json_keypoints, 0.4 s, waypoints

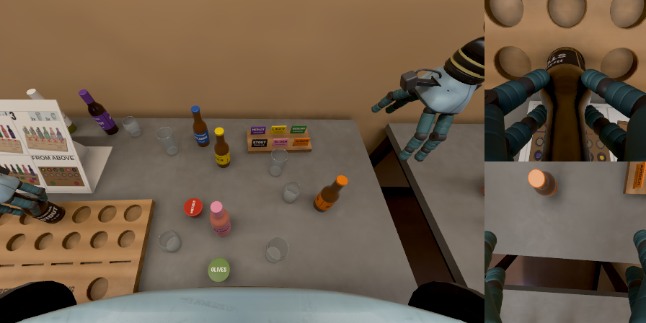R 422 -329 1126, -1 15 -99, 100 8 0, 112, tips 19 -66 131, 19 66 131, -19 66 131, -19 -66 131. L 325 556 939, 1 -1 -100, -3 100 -1, 25, tips 19 21 130, 19 -21 131, -19 -21 131, -19 22 131. Base. Head 0 57. Camera 122 1 1468, 54 0 -84, 0 -100 0
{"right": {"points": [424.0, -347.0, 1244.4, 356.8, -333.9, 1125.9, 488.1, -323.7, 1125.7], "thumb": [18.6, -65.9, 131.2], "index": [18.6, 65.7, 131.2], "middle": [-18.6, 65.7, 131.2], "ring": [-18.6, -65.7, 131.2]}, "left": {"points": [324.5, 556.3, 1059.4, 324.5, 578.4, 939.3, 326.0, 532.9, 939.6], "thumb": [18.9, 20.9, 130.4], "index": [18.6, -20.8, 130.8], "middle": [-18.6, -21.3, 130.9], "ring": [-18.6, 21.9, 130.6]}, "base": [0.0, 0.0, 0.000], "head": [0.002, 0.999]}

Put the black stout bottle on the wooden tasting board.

{"right": {"points": [423.6, -348.3, 1244.2, 356.6, -334.6, 1125.6, 487.9, -324.3, 1125.8]}, "left": {"points": [324.6, 556.4, 1081.9, 323.5, 595.4, 961.7, 327.2, 516.1, 962.1], "thumb": [19.1, 41.8, 130.4], "index": [18.6, -42.7, 130.2], "middle": [-18.6, -42.2, 130.3], "ring": [-18.6, 42.8, 130.8]}, "base": [0.8, -0.7, 0.000], "head": [0.003, 0.999]}
